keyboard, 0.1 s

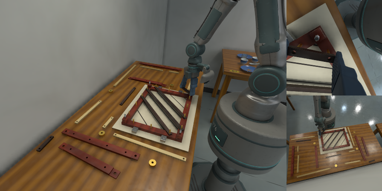R 290 497 770, 7 99 -15, 39 -17 -91, 81. Base. Camera 576, 1 56 83, 100 -2 0

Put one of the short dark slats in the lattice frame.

> f1 x9
